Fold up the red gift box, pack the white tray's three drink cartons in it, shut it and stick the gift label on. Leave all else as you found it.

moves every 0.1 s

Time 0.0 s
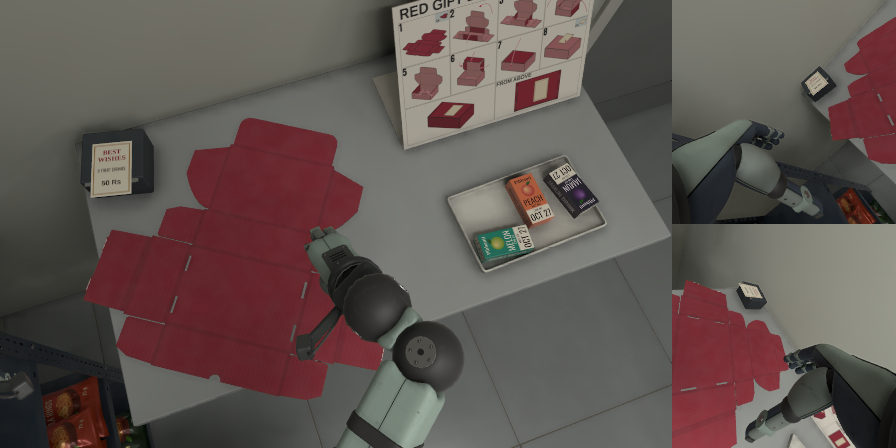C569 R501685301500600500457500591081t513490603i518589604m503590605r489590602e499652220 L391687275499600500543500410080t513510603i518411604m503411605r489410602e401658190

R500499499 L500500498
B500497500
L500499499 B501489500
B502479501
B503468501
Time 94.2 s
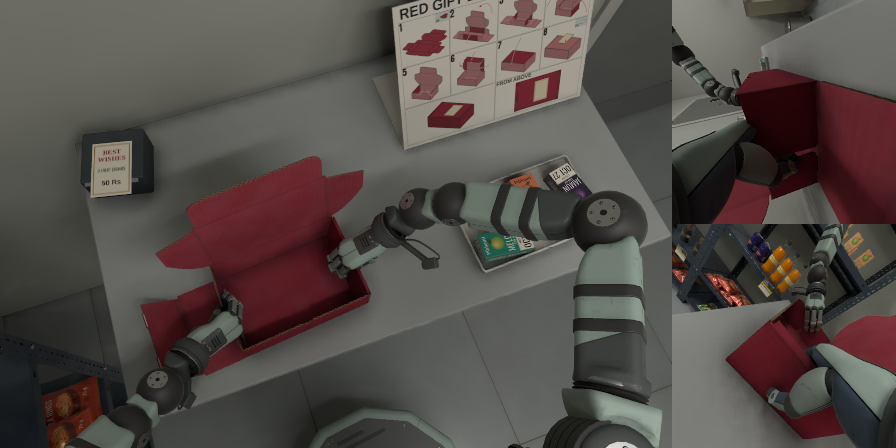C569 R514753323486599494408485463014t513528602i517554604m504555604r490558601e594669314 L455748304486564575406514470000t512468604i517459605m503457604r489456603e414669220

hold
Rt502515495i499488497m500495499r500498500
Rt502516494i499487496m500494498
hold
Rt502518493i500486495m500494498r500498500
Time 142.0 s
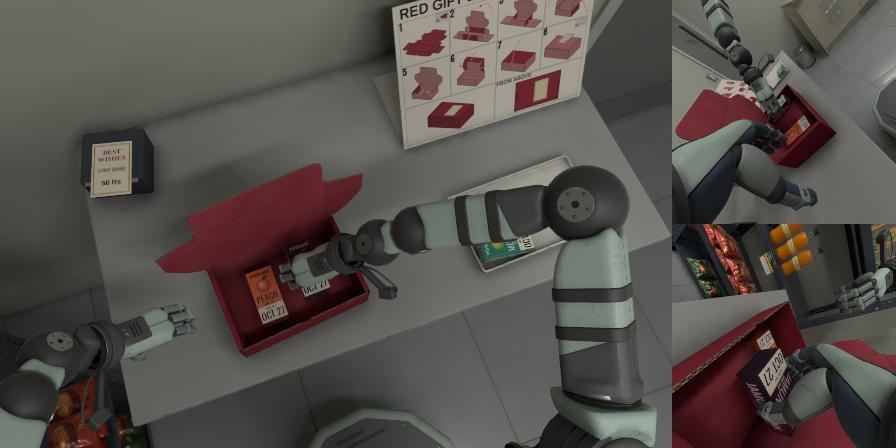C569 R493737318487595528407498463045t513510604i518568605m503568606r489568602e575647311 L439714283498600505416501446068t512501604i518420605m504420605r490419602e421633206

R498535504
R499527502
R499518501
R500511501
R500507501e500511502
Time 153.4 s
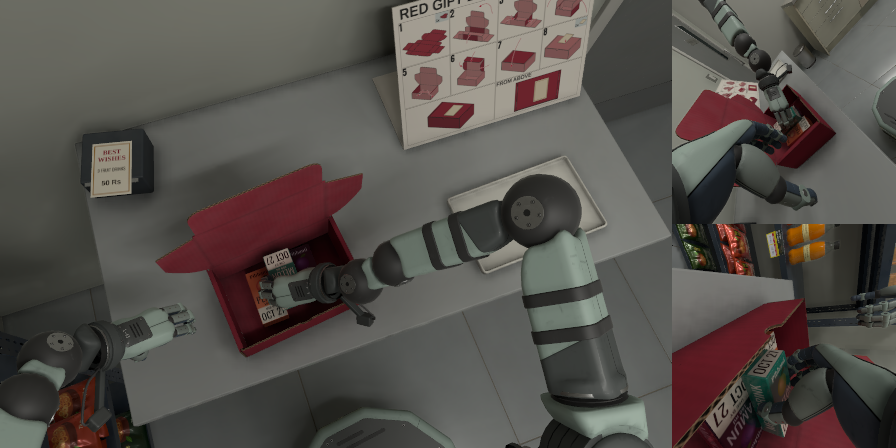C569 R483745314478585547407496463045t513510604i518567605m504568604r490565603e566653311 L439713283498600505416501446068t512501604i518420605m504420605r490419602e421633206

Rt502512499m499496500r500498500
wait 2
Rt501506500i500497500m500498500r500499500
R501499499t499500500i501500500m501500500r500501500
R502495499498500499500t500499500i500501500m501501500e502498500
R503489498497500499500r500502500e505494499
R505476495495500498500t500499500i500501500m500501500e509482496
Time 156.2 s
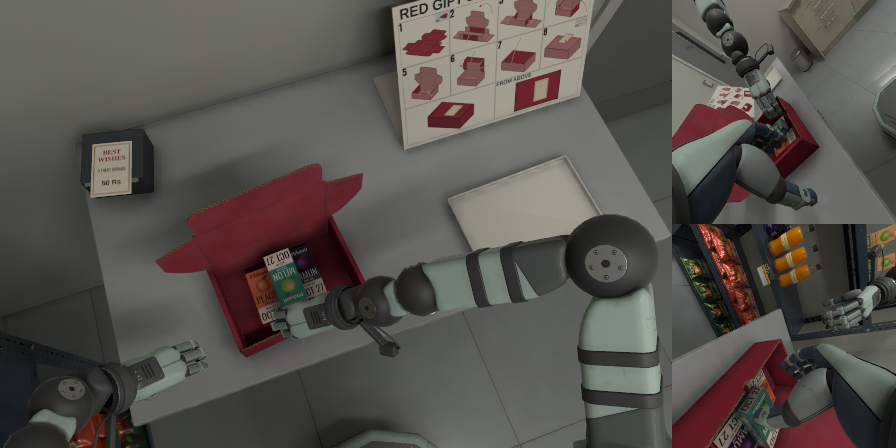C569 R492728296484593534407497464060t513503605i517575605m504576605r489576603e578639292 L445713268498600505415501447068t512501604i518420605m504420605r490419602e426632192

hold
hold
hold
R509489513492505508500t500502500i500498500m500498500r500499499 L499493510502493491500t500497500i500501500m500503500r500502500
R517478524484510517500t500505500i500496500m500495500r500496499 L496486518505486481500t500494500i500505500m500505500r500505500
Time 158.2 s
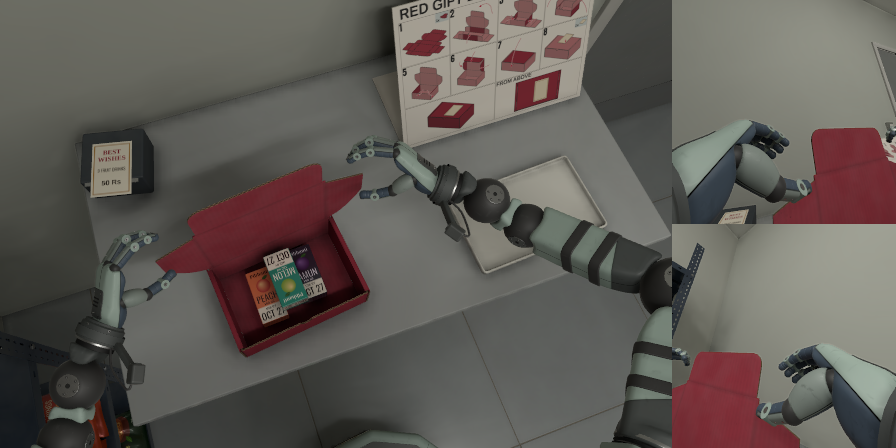C569 R514694345405531491471432568050t513509605i518571605m504571605r489571602e615675293 L441692311568531567534567434050t512492604i517429605m504430605r490428602e417674199

R480501508498501511500 L508502519508499492500
R487500503500500506500 L505500509
R496499498500500503500 L503499501
hold
L502499497500500500500
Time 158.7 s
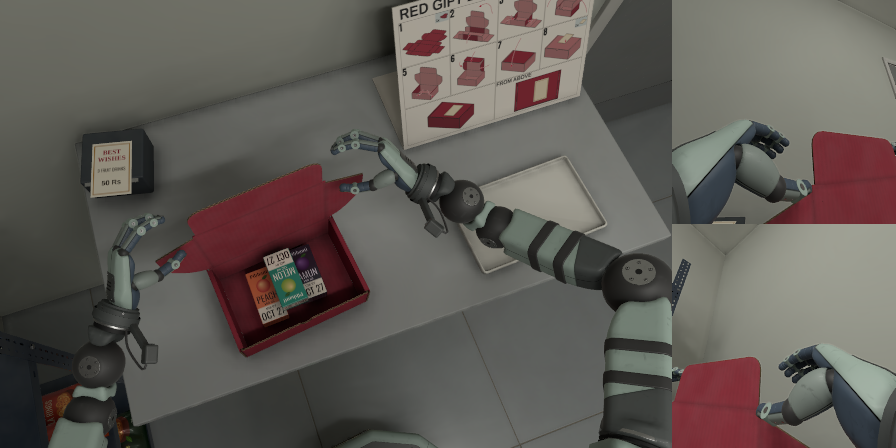C569 R509695347403520491479431569050t513509605i518571605m504571605r489571602e608681295 L443692317569521569539569439050t512492604i517429605m504430605r490428602e420680206

hold
L500500500
R499500499 L499500500
R499500498
hold
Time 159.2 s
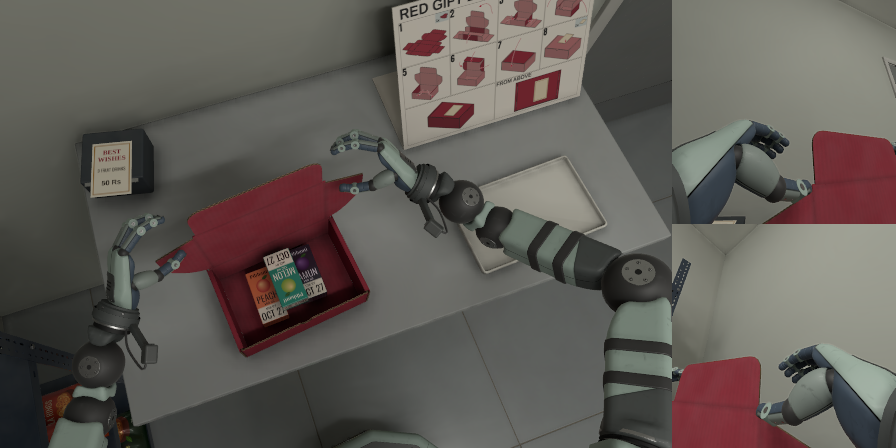C569 R508695348403520491479431569050t513509605i518571605m504571605r489571602e607681295 L442692317569521569539569439050t512492604i517429605m504430605r490428602e420680206

hold
hold
hold
R488501495508499500500e486511503 L512502505506502505500
R477503490516498501500 L523504511512504511500
R477504490519497502500 L525505511513504513500
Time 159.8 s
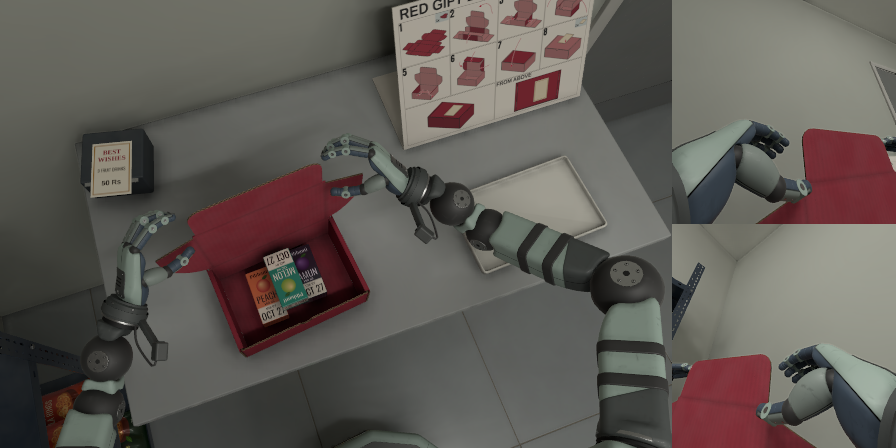C569 R503696345403521492478423561050t513509605i518571605m504571605r489571602e603684296 L447693320569521569532577444050t512492604i517429605m504430605r490428602e422683211

R482502491519496502500 L520503508514504513500
R490500491519496501500 L514501502514504513500
R496498492519497501500 L510499497514504513500
R499498493519497502500 L506497495514504513500
R499498493519496502500i500499500 L506498496514504512500
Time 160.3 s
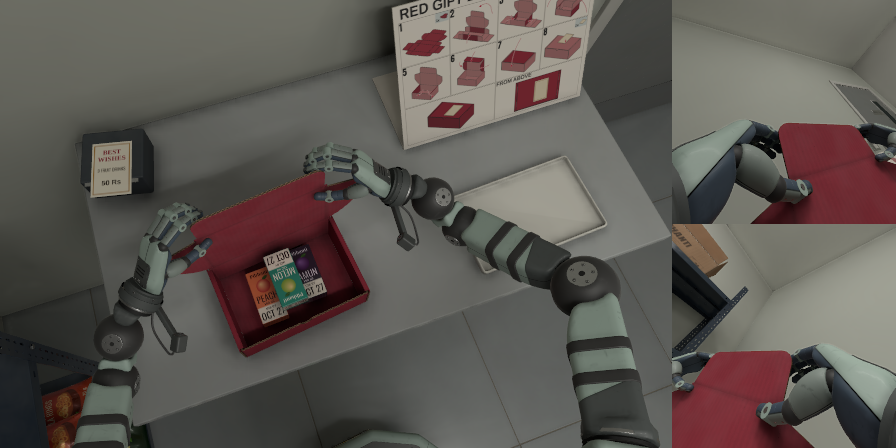C569 R498696342402521492478407528050t513509605i517571605m504571605r489571602e592690296 L453694322569521569507593464051t513493604i517429605m504430605r490428602e429689221

R499499493519496501500 L505499496514504512500
R500499493519496501500 L505499495513504513500t499499500e519519514
R500499492519496502500i501499500 L506499494513504513500e521519514
R500499491519496502500t497500500 L506499494514504513500t497499500e524519515
R500499491519496501500 L506500493514504513500t496498500i501501500
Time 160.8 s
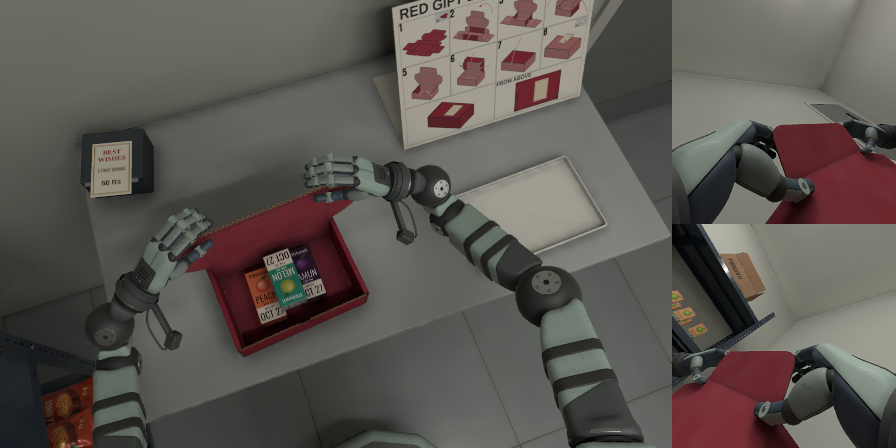C569 R498696339402520492480402493051t515507605i517571605m504571605r489571602e581696295 L456694320570521569482598489051t516493604i517429605m504430605r490428602e438697228

R501500491519496501500 L506501493514504513500t495498500
R502501491519496502500t495501499i501499500 L506501493514504514500t494498500
R502501490519496502500 L506502493514504514500
R502501491520496502500t495500499 L507501493514504513500t493500500
R502500491520496502500t495500500 L507501493514504513500
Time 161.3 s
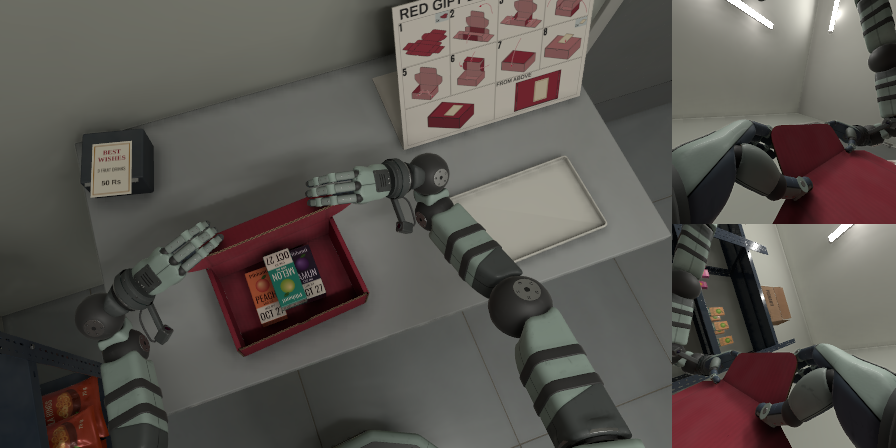C569 R499697335403521492485411458050t514508604i518570605m504571605r489571602e572700292 L458695317569521569459590514049t514491605i517429605m504430605r490428602e444700232

R503500492519496502500 L506501493515504514500t493501500
R503500493519497501500 L505500493515504514500t494501499i502501500
R505500494519497501500 L503500492514504514500
R507501495519496501500 L500501492514504513500
R507506495514497501500i500501500 L499505491511504510500t494502499
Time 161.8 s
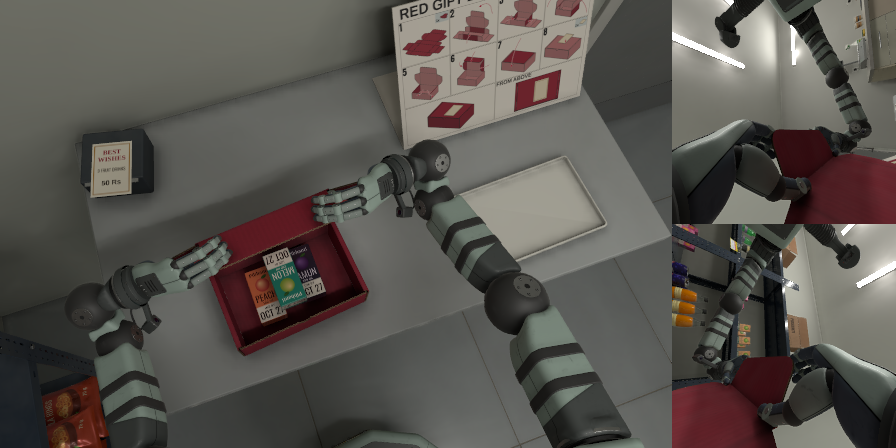C569 R500698333403521492491430429049t511509604i518570605m504571605r489571602e571697293 L459696314569521569440570539047t513490604i518430605m504430605r490428602e445697234

R506511494508498501500 L500511491507502506500e498501498
R504516495499500500500t500498500 L500516492500500500500t495504500
R501519496489502499500t502499500 L499520495492498494500t497506500
R499518498484504498500t503499500 L499519498488496490500t499506500
R498515500482504498500i499498500 L499517500486495487500t501504500i501506500
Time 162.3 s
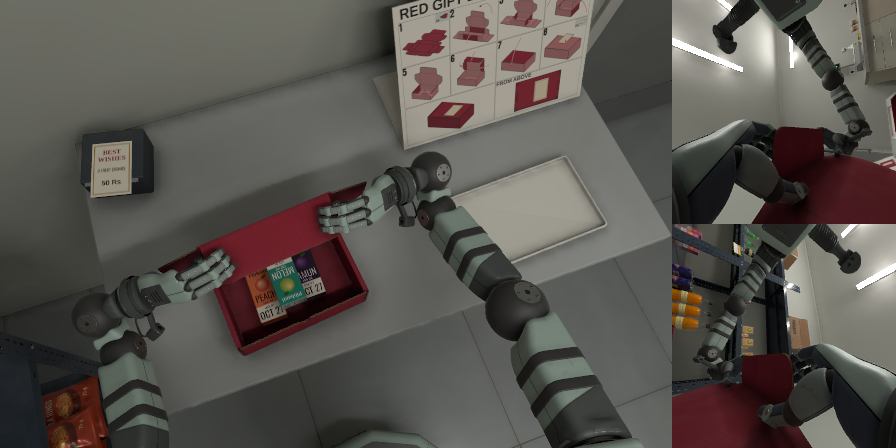C569 R502706331402520492491428432051t511508604i518572605m504571605r489571602e572702291 L459703312570521569441572538052t508492604i518425605m504430605r490428602e444701231

R498513501481504499500 L499515501486496487500t504500500i500507500
R498511501481504499500t501500500e497513494 L499513501486496487500t504498500i500508500
R498509501481504499500 L500511500485496486500
R498507499481504499500 L500509499485496486500t502499500i499508500
R499505498481504498500i501500500 L501507498485496487500i499507500
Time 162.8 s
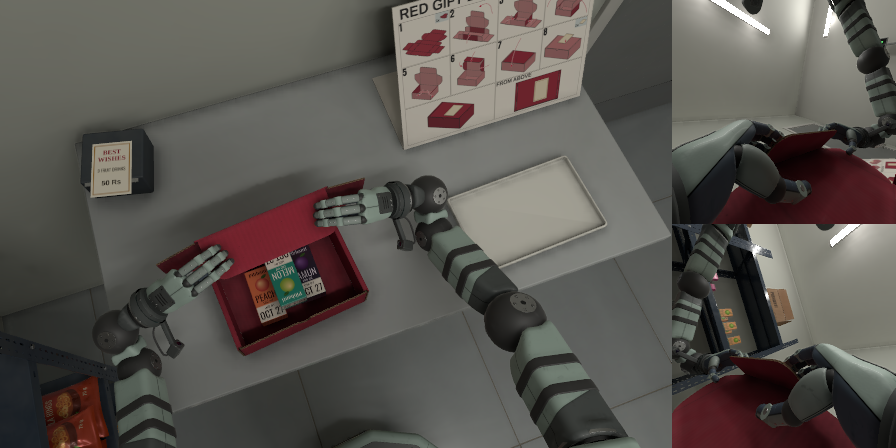C569 R501713333402520492484408465051t513508604i517570605m504571605r489571602e573708288 L459710313570520569462592512052t512492604i519429605m503427605r489426602e444708226

R500505497481504498500 L501507498485495487500m500503500r500503500
R499506497482504499500e514503499 L501509498485495486500r500505500
R499508497483503499500r501497500e517500501 L502511498486496487500m500504500r500507500
R500506498489502499500r501496500e512500501 L502508499491498492500i499497500r500508500
Rr500495500e504500500 Li500496500m500501500r500509500
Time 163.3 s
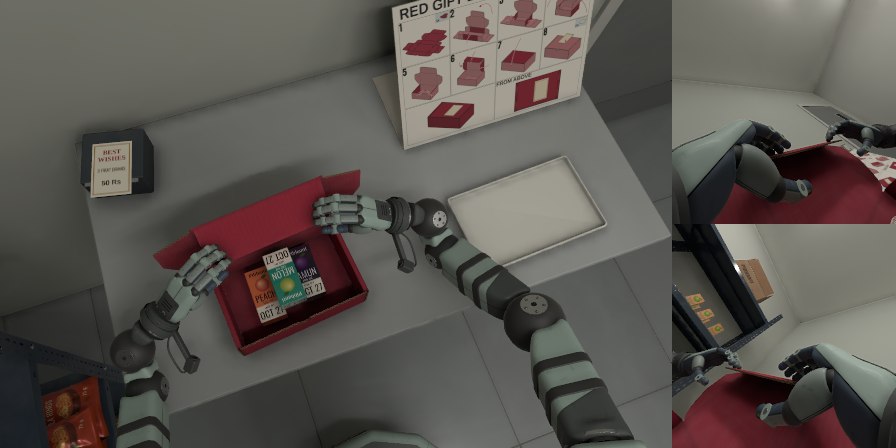C569 R501716332403521492480402494051t513508604i518571605m504571605r490574602e581709289 L459714313569521569481598490048t513492604i518434605m504430605r489424602e439709220

Li500496500m500499500r500510500
hold
Rr500497500 Lr500509500
R500499498 Li500499500
R500499497 Lr500508500
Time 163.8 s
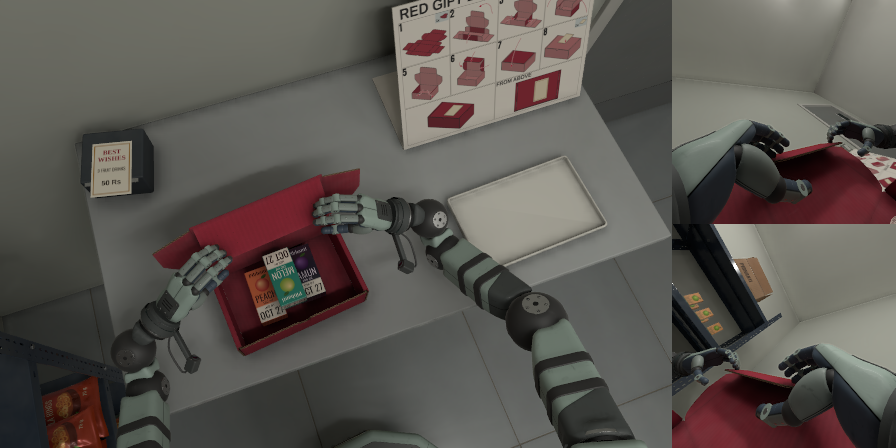C569 R501717332403521492480402495051t513508604i518571605m504571605r490570602e582709289 L459714313570521569482598489050t513492604i518430605m504430605r490428602e439709220

R500498497r500499500
R501498497
Rr500502500 Lr500507499
hold
hold
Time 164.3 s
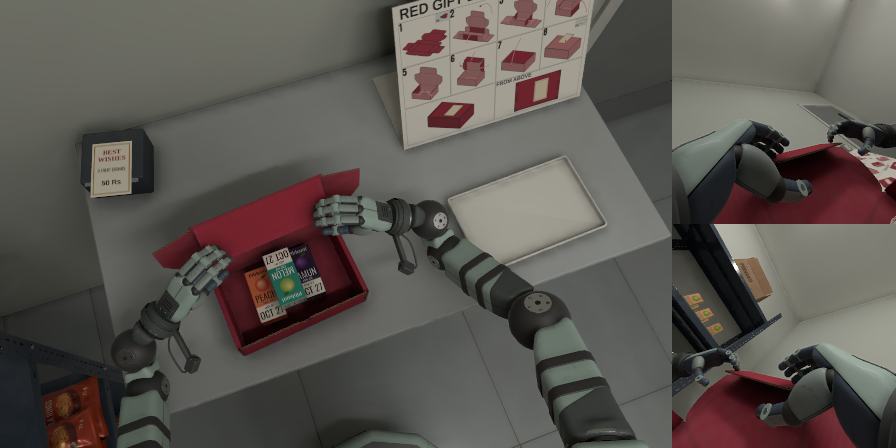C569 R501716331403521492480402495051t513508604i518571605m504571605r490570602e583709289 L459714313570521569482598489050t513492604i518429605m504430605r490429602e439709220

R508497497492502497500t500504500i500496500m500497500r500496500e525485507 L495499492491498495500t500496500i500503500m500503500r500502500
R517497496483504494500t500505500i500495500m500495500r500495500 L489499485483496490500t500494500i500505500m500505500r499500500
R525498496478506493500t500505500i500495500r500495500 L484498481479494488500i500505500m500505500r500499500
R526498497475506494500t500505500i500495500m500495500r500495500 L481498481477494485500t500495500i500505500m500505500
R525497503473505496500t500504500i500495500m500495500r500496500 L477498484477495482500t500496500i500505500m500504500r499500500
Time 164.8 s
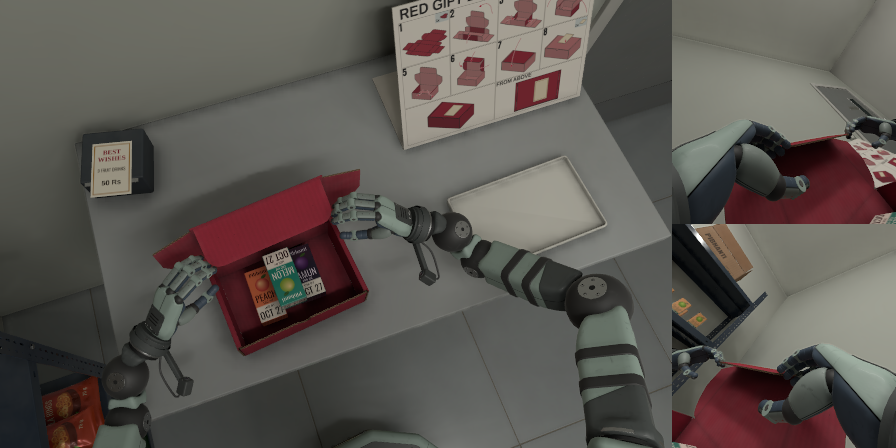C569 R510716331404527492472408526040t513513604i518565605m504566605r490565602e603696292 L453714306569528567500592462039t513487604i518435605m504435605r490428602e425699206

R522497509472504499500t500504500 L476497490480496479500t500499500i500501500m500501500r499500500
R521497514471503502500t500507500i500496500 L475497494482496476500t501488498i500507499m500503499r500502500
R521497516470503505500t500499500i499500500 L474497496483496475500t500499500i500501500m500501500
R520497516470503505500t499500500i500501500 L474498497483497475500t500497500i500503500m500502500r500506500
R517497516471503505500t500499500i500501500 L475497499483497475500t499504501i500498501m500500501r500508500
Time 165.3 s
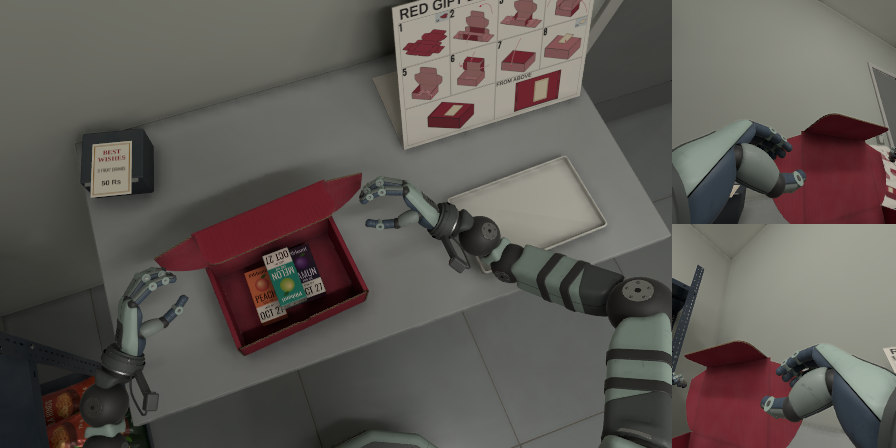C569 R521714339403518486478434572033t513517604i517561605m504562605r490562602e614692290 L440713303575518564539565435029t513481604i518440605m504438605r490431602e420695196

R513497517471502505500 L478497503483497475500i500499500
R507499518470501506500 L482498508484498475500
R502499519470501506500 L486500512484499475500
R497500520470500505500e497500502 L489500516484500475500
R495499518473499505500 L491500516485500477500
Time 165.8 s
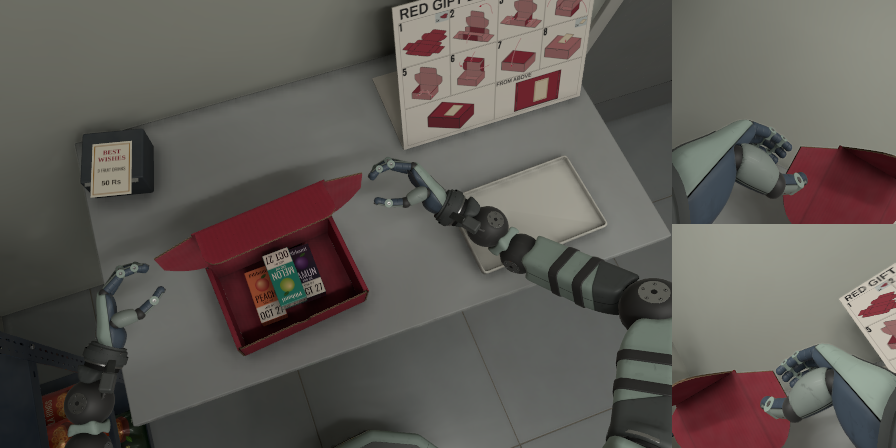C569 R524713349401500484484481597032t513517604i518562605m504562605r490562602e617690289 L431712308578500563561519423032t513483604i518439605m504438606r489437602e419694195

R495500512481499504500 L494500511490500483500
R497499506489500502500 L497499506494500490500
R499499501
R500499499499500500500
hold
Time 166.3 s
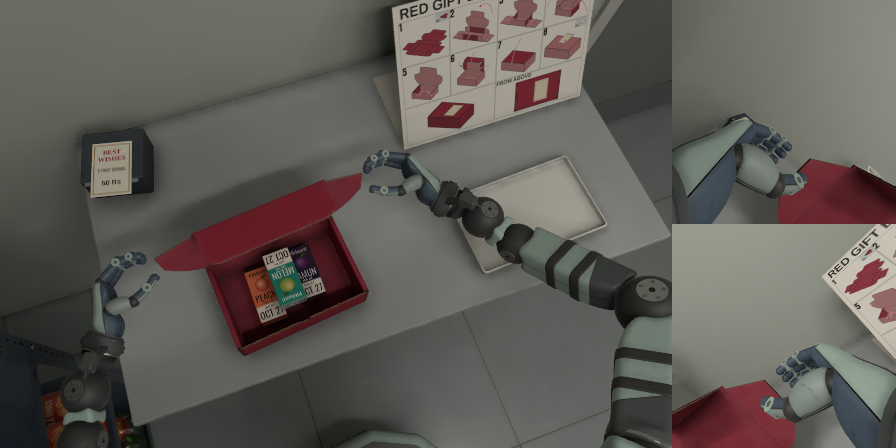C569 R522714353402493484484500599032t513517604i518562605m504562605r490562602e615690290 L428712312577493563563500422032t513483604i518439605m504438606r489437602e420693197

hold
R501499499
hold
L501499498
hold
L501499498
hold
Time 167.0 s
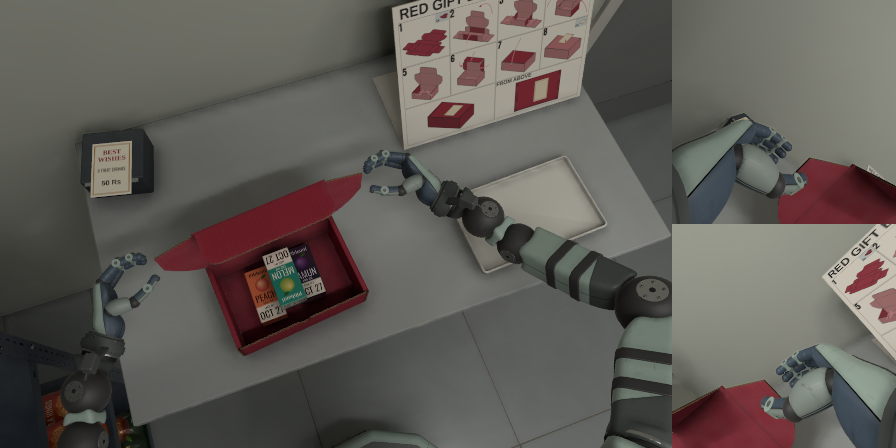C569 R522714353402493484484500599032t513517604i518562605m504562605r490562602e615690290 L429712311577493563563500422032t513483604i518439605m504438606r489437602e419693197

R500499499
Rt500501500i500499500m500499500r500499500 L501499499t500499500m500502500r500501500
R492499495499502503500t500505500i500496500m500496500r500495500 L509500502502498497500t500496500i500504500m500505500r500505500
R483500491499504507500i500495500m500495500r500495500 L519500505504495495500t500495500m500506500
R479501489499505507500t500505500i500495500m500495500r500495500 L524500506505494495500i500504500m500506500r500505500
R480500489499505506500t500504500i500495500m500495500r500495500 L522500506504494496500t500496500i500504500m500506499r500505500
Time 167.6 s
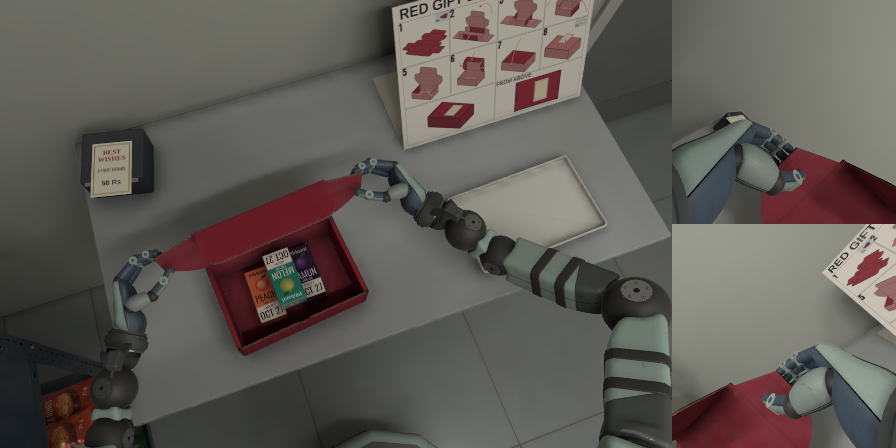C569 R515713350402485489489500599022t513522604i518556605m504557605r490557602e612693290 L436712314572485567568500427022t513479604i518443605m504445606r490443602e421696198

R486499491500504504500t500504500i500495500m500495500r500495500 L515500504502496497500t500496500i500504500m500506499r500505500
R492499494500504502500t500504500i500495500m500495500r500495500 L510500502501497498500t500496500i500504500m500505500r500505500
R498499497500503501500t500504500i500495500m500495500r500494500 L504499500501497499500t500496500i500504500m500504500r500505500
R499499498500502501500t500504500i500495500m500495500r500494500 L503499499501498500500t500496500i500504500m500504500r500505500
R500500498500502501500t500504500i500494500m500495500r500494500 L502499498501498500500t500495500i500505500m500505500r500505500
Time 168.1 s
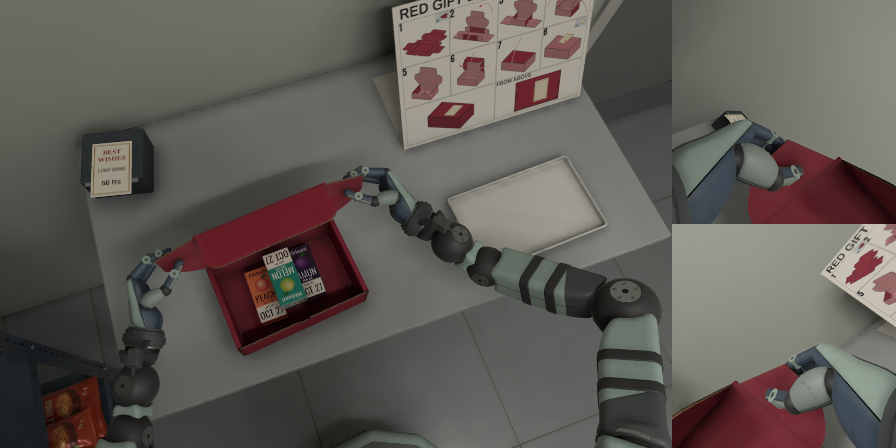C569 R512713348402482495495500600010t513527605i518550606m504550605r490549603e610696290 L439712315569482571572500430011t513474605i518448605m504452605r489450602e422699200

R500500498500502500500t500505500i500494500m500495500r500494500 L501499498500498500500t500495500i500505500m500505500r500505500
R500499498500502500500t500505500i500494500m500495500r500494500 L500499499500498500500t500495500i500505500m500505500r500505500
R500499498500502501500t500505500i500495499m500495500r500499499 L501499499501498499500t500495500i500505500r500505500
R501499497500505501500t500502500m500499500r500498499 L502500497501495499500t500500499i500505500m500501500
R501499495500509501500t501511496i499493497m500499498r500498499 L503500496501491500500t500493498i500503499m500502499r500502499e503508497
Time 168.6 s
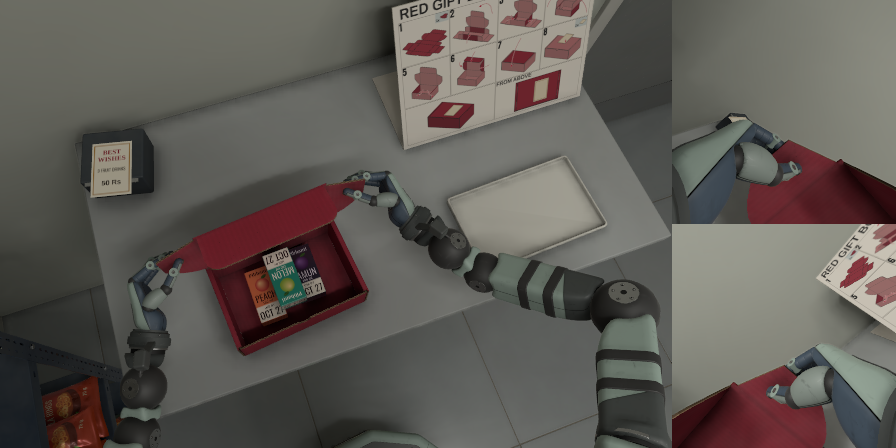C569 R512714348402481500500500600001t513531605i518544606m504544606r489544602e610697290 L439712315564481574576500434002t513470605i518455606m504456606r489456603e423700199

R501499493500513501500t502518492i499490495m500497497 L504500494501486500500t501485494i499506496m500504497r500503499
R501499491501517502500t502521490i499488495m500495497r501497499 L506500493501483499500t502477491i499509495m500506497r501503499
R502499489501519501500r501496498 L507500492501481499500t502478491m500506497
R501499489500520501500i498487494m500494497e486519496 L507500491500480500500t502480491i499510496r501505498
R501499487500520501500i497486494e480523495 L509500490500480500500
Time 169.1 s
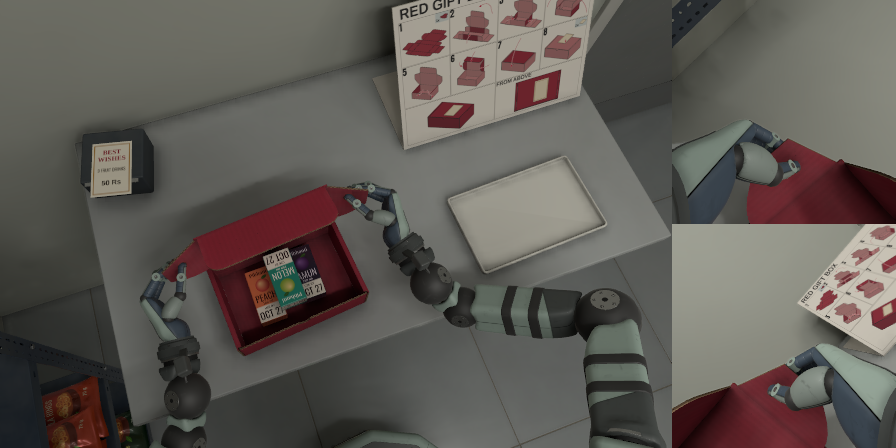C569 R513714344408479533533500594000t513533604i518544605m503544604r490544602e606703289 L442712312536480591593500464000t513467604i517455605m503457605r489456603e426706200

R500499486500520501500m500495498e473524495 L511500489500481500500m501507496
R497500484500519500500e468527492 L513501490500481500500
R495500482500518500500e464532487 L516501490500482500500e533530519
R493501481500516501500e463538477 L519502491500484500500e538532517
R490501480500514501500e464544466 L522503493500486500500t501482493r501507497e541530515
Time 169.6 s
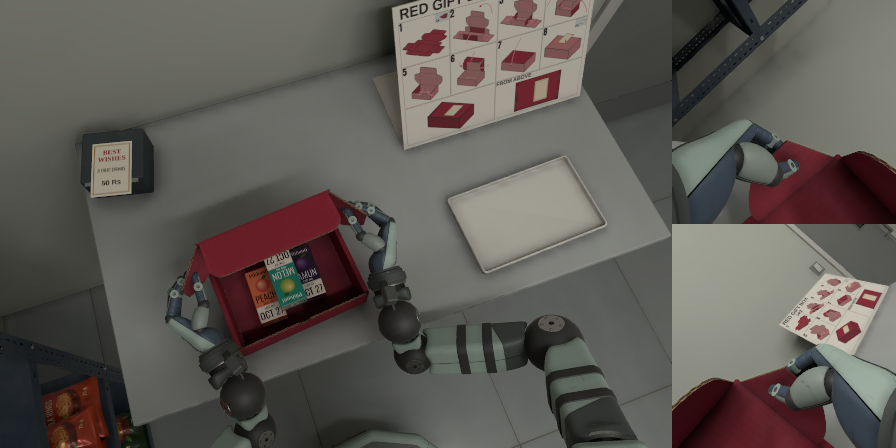C569 R512714336423479560562500579000t513533604i517543605m503544605r489545603e591719282 L448712308505479598600501495000t513466604i517456605m503456605r489456603e440720208

R489502481500511500500e467539463 L523504495500489500500e542528510
R489503483500508500500e471530466 L522505497500492499500e541527503
R492506484500505500500i499488495m501494497e479521472 L518508495500495500500t501481492i500507497e534523496
R496509484500502500500e489515477 L515510492499498500500e523518491
R498512483499500498500e498513479 L513513489497500500500t501479491i500505498e516515486
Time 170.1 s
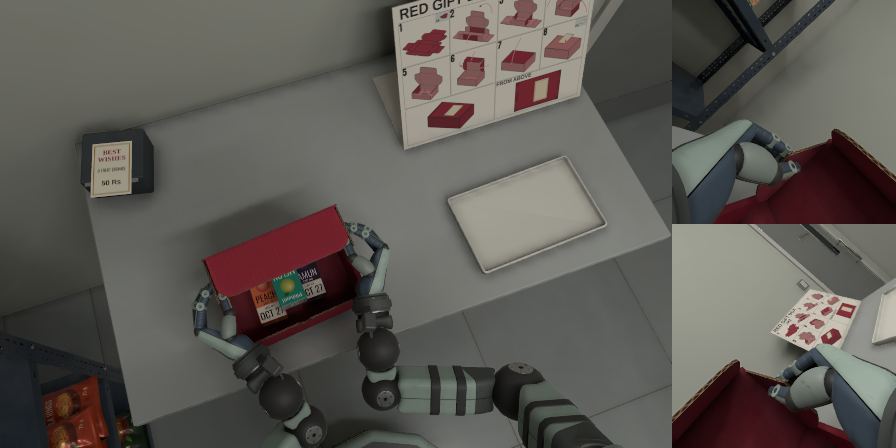C569 R510717328431480569571501571000t512532604i514543605m503545605r489545603e580733265 L456715304493480598600500507000t512468604i517458604m503455606r488455604e458732209

R501515483497499497500e504513479 L511516487495501500500e512514482
R502517484495498495500e508512479 L509518487493502500500t501480491r502508496e509512479
R502518486494497493500e509511480 L508518488491503499500e507511478
R503518489493495492500e514509482 L506518488490505499500e502509476
R504518492493493492500e520506485 L504518489490507500500e496506474
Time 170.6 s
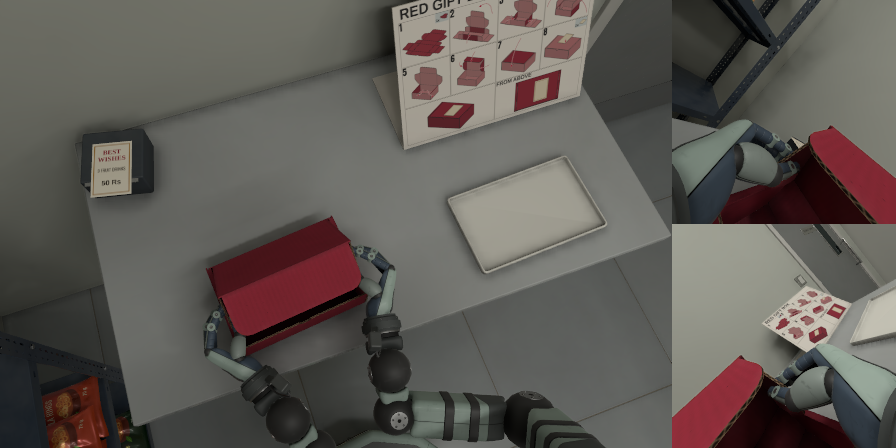C569 R513726321427494568569500573000t512532604i514543605m503545605r489545603e584739254 L459724297496494600600500504000t512468604i517456605m503455606r489456603e462738198

R504513495495494494500e517503489 L502514492492506500500e495503479
R503508497497496497500e511502493 L500508495495504499500e497502485
Rr500497499e508501497 L500505496e497501490
Le496500493
hold
hold
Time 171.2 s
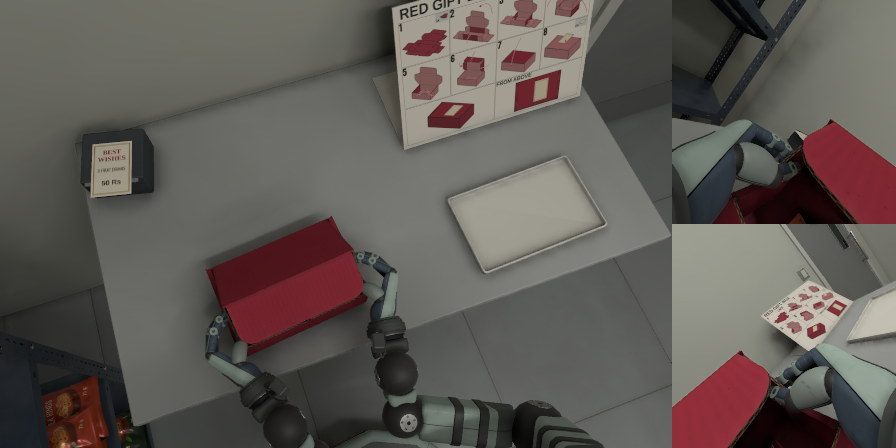C569 R513729320425499566566500575000t513531604i514543605m503545605r489544602e588741251 L460727296499500600600500501000t513468604i517456605m503455606r489456603e463740193

R500499499500500500500
hold
Lt501480492m501510495
hold
R500499499500500500500
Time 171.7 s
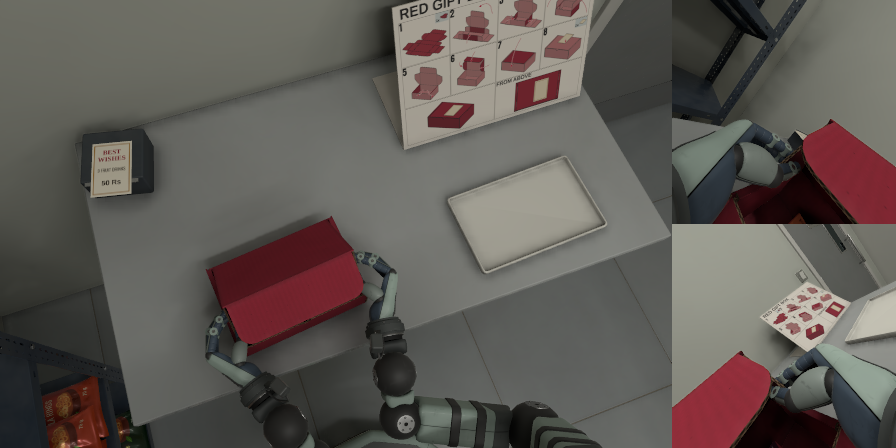C569 R513729320426499568568500574000t513531604i514543605m503544605r489544602e587741250 L460727296498500600600500502000t513468604i517456605m503455606r489456603e463740193

hold
hold
Rt501522492
Rt501518494m500495498r500498499 Lt500482493i500505498m501508496
R501501499500497500500t500507498i501496499m500498499r500499500 Lt499485494i500503498
R502502499499495499500t501500500i500501500m501500500r500501500 Lt499487496i500502499m501507497r501506497
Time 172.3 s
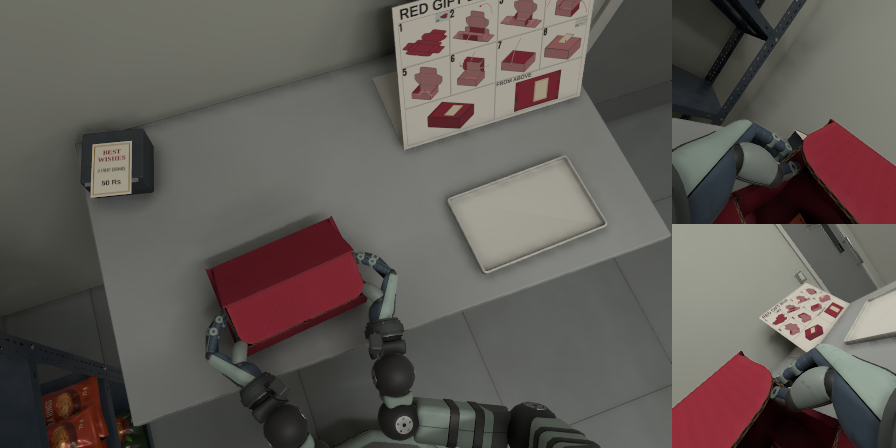C569 R513729319427499568568500573001t512530604i514543605m503544605r489544602e586741250 L460727296498500600600500502000t513468604i518456605m503455606r489456603e463740193

R502502499499495499500t500500499m500501500 Lt498489496m500507496
Rt500500499r500501500 Lt498489497i500501500
R501500499i499503500m500502500r500502500 Lt499490497r501505497
Rt500500499i499505500m500503500r500503500 L499500498
Rt500496500i499512500m500508500r500508500 Lt500490497m501506497r501504498
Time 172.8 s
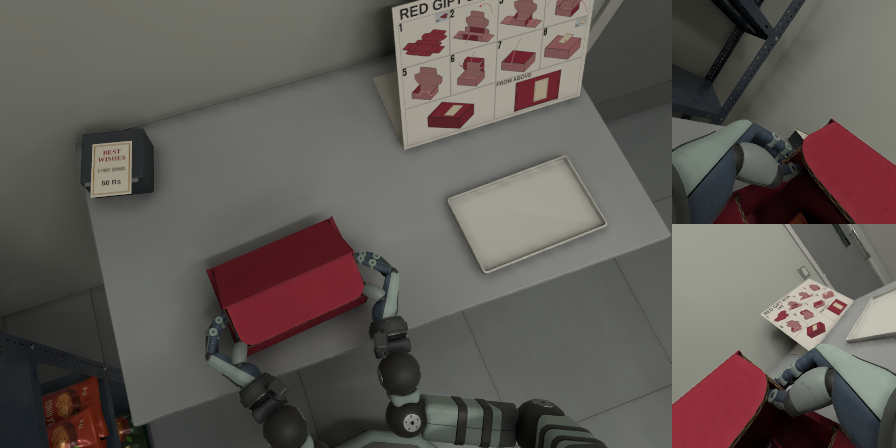C569 R514730320424501565565500576005t513526604i514542605m503546605r489545602e589741251 L460728296499500600600500501002t512470605i518456605m503455605r489457602e463740193

Rt500492500i500519499m500511500r501508499 L500500498500502500500i500501500r501503498
Rt499488500i501517498m500512500r501510500 Lt499491497
Rt499485499i502514499m500510500r500512500
Rt500488500i501510501m500511500r500513500 Lr500502499
Rt500490500i503510501m500512500r500514500
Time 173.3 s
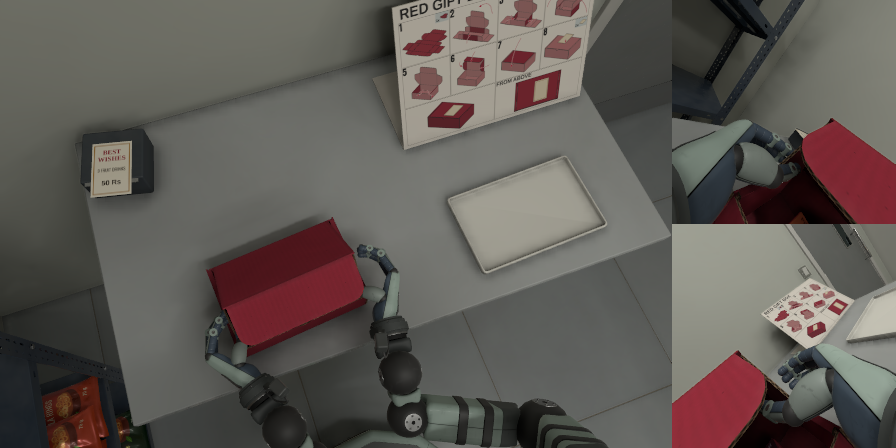C569 R514730320424501565565500576041t512510604i515564605m503563605r489562602e590740251 L460728296499501600600500501001t512469604i518455605m503455605r490457602e463740192

Rt500491501i502510501m500512500r500513500
Rt500490500i502511500m500512500r500513500
Rt500490500i501510500m500510500r500511500
Rt500495500
hold
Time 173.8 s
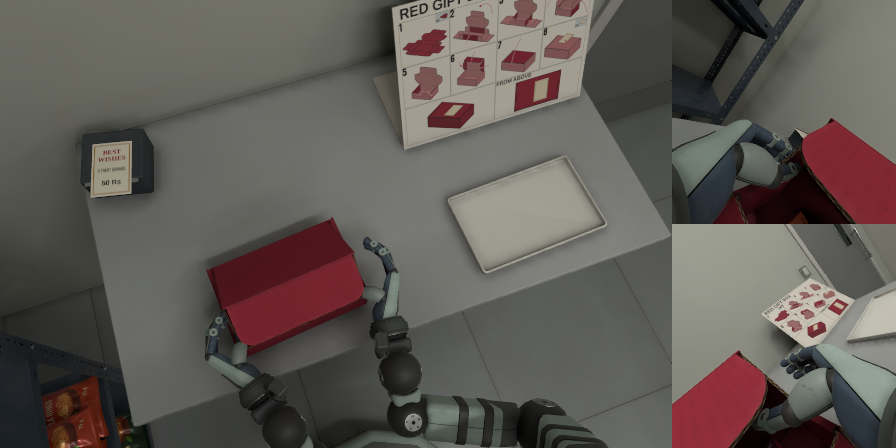C569 R514730319424500565565500576071t512497605i518580606m503580605r489580602e590740251 L460728296499501600600500501001t512469604i518455605m503455605r489456602e463740192

Rt500501500
hold
R501499499
R503499497500499500500
R506499493500498500500
R513499486499496498500
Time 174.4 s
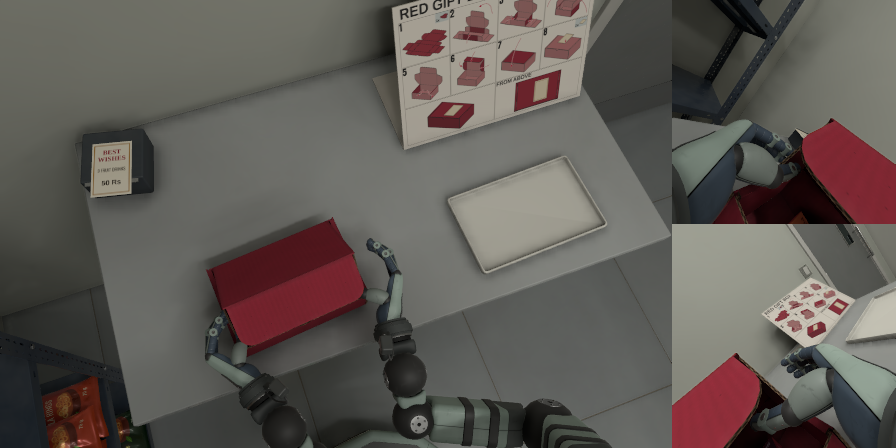C569 R515730318423501564564500577070t512498605i518580606m503580605r489581602e592740251 L460728296499501600600500501001t512469604i518455605m503455605r489456602e463740192

R519498481498493496500
R522494482496490494500 Lt500492498
R522487486495487491500 L500499499
R519478494493483486500
R515472502493481483500e558447536
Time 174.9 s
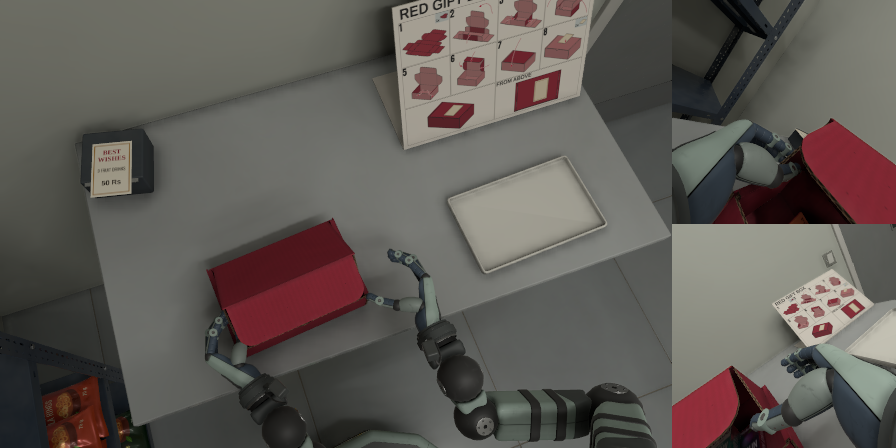C569 R526723311412521542543499590070t512498605i518580606m503580605r489581602e615731257 L460728296499501600600500501002t512470604i518455605m503455605r489456602e462740192

R509474505494483484500e550439535
R503482503496487488500e539438530
R500485502497489490500e531434527
R500487502498489490500e524435521
R499488503498488489500e515444516
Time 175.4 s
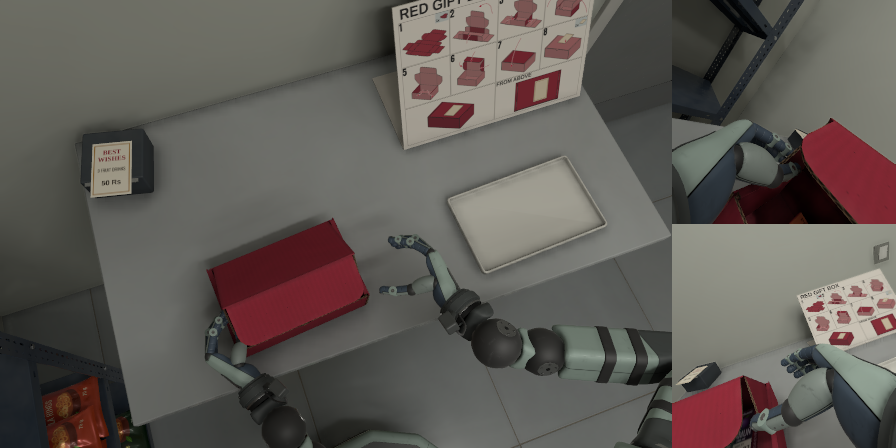C569 R528714314412542521521497598070t512498605i518580606m503580605r489581602e635698272 L460728296500501600600500500002t512470604i518455605m503455605r489456602e462739192

R496489504498486489500e505457514
R494490506498484488500e497468514
R489489506499481486500e490481516
R483486507501477484500
R478485507501475484500
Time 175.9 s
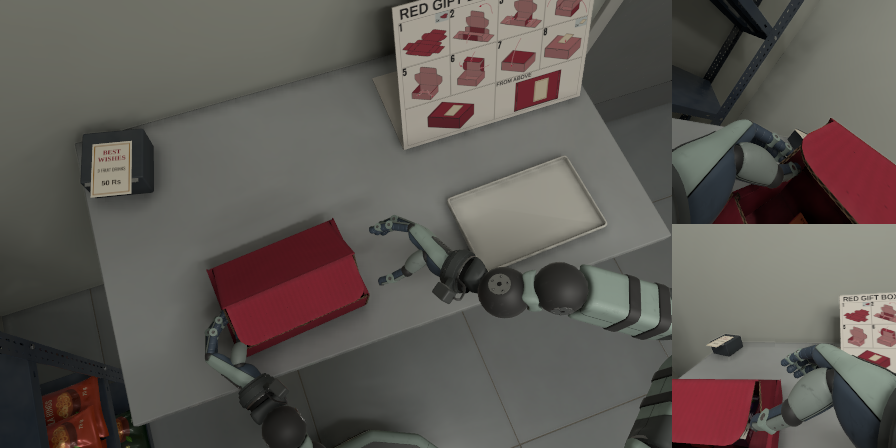C569 R522708317422562491486497599070t512498605i518580606m503580605r489581602e632683281 L460728296500501600600500500002t512469604i518455605m503455605r489456602e462739192

R476486506501475484500
R471489502499479484500
R464495495497485484500
R457502487495491485500e440488528
R453507482494496486500e435490523
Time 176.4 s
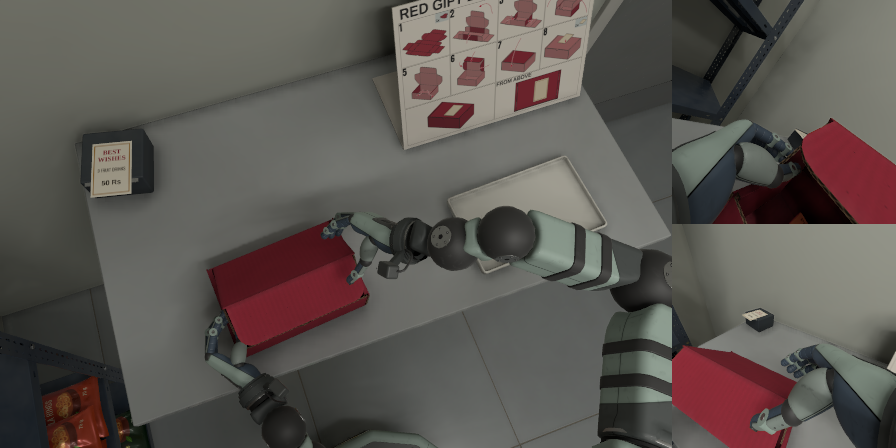C569 R507706316445577468459508591070t512498605i518580606m503580605r489581602e608676295 L460728296500501600600500500002t512469604i518455605m503455605r489456602e462739192

R464507485495499489500 Le497501499
R483503492
hold
hold
hold
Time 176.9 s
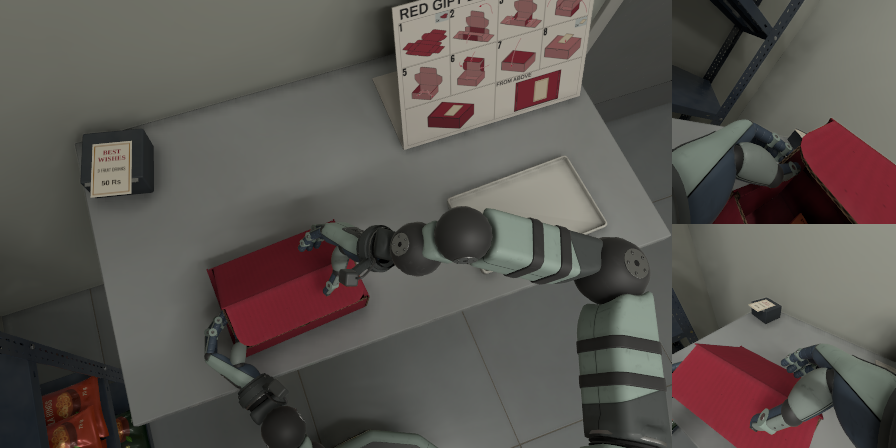C569 R498708312453581464459516590070t512498605i518580606m503580605r489581602e594673298 L460728296500500600600500500001t512469604i518455605m503455605r489456602e462739192

hold
hold
R500499500
R500500501
hold
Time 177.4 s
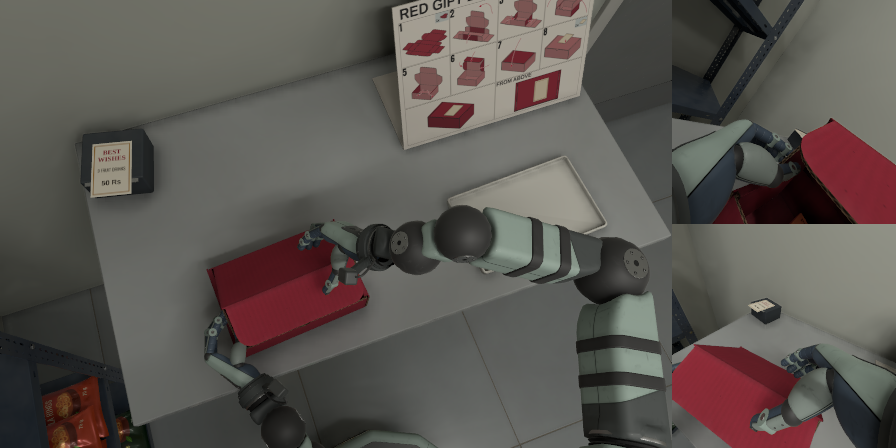C569 R497708312453581464459516590070t512498605i518580606m503580605r489581602e594673298 L460728296500500600600500500001t512469604i518455605m503455605r489456602e462739192

hold
R500500498 Lr500502499
R501505497 Lt500496499i500501500m500503499r500501500
R501511496 L500500498t500501500i500499500m500499500r501500500
R502514496499501500500 L500500497r500499500
R501513496 L500500497t500501500i500499500
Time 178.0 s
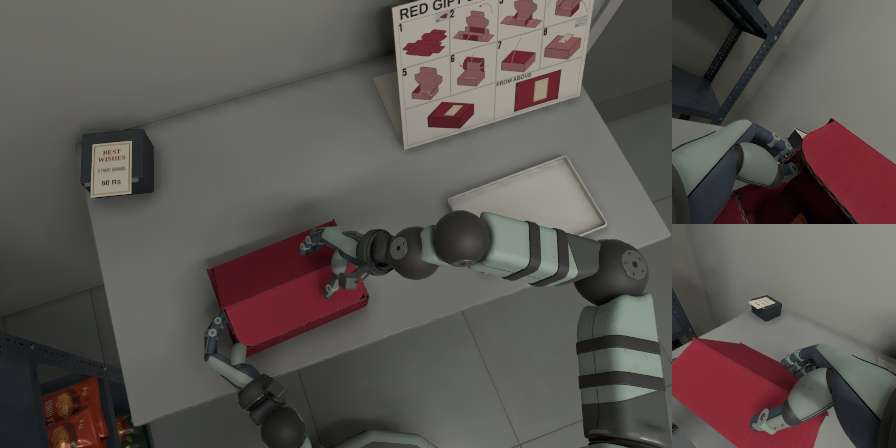C569 R498711311453581464459516590070t512498605i518580606m503580605r489581602e595675298 L460728296500500600600500500003t513470605i518454605m503454606r490456602e462739192

R501508497 L500499494500502500500i500499500m500499500r500499500
L500498489499503500500t500501500i500498500m500498500r500498500
L500498480498505500500t500505500i500494500m500494500r500494500
L499498472497506501500t500509500i500491500m500490500r500490500
L496496470496508503500t500513499i500488500m500488500
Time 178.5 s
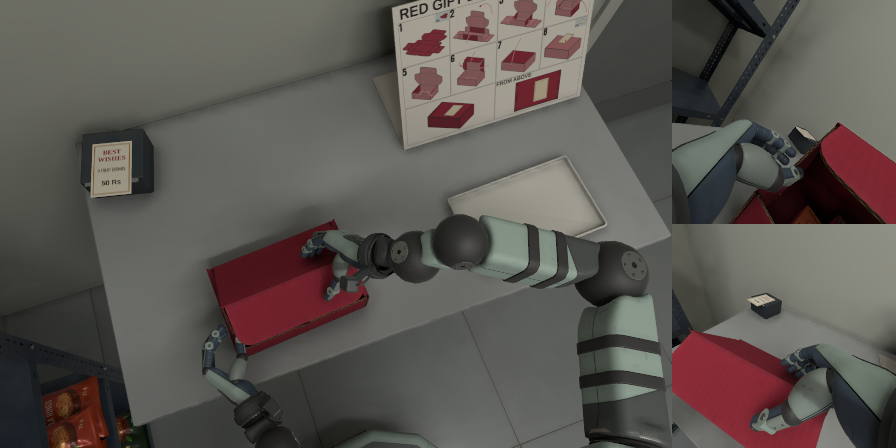C569 R498714311453580464460517590070t512498605i518580606m503580605r490582602e596677298 L460728288507504600600501493016t512477605i518449605m503448606r489449602e456738184

L493495472496508506500t501511498r500491500
Rr499499500 L488493479496507510500t500504500r500493500
L483491487496506515500t500498500e470477481
Rr500498500 L479489492496505517500
R500500499 L478489493496504518500
